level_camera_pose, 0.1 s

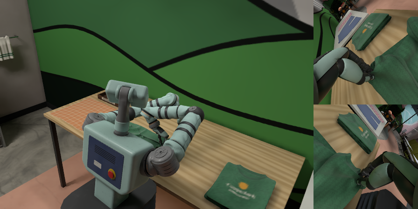R 62 855 1175, 3 100 -2, 78 -3 -63, 0, tips 13 27 105, 18 39 104, 2 38 105. L 186 855 1337, 2 100 -2, -78 3 63, 0, tips 12 -28 105, 17 -38 104, 4 -40 106. Base. Camera 1020, 1 45 89, 100 -3 0
R515714544503600498578497437000t500500500i500500500m500500500 L546714584502600498422503563000t500500500i500500500m500500500 B500500500

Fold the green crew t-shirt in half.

R514711545502600498578497437000t502525490i497485492m502493495 L545712586502600498422503563000t503473489i498516492m501510494
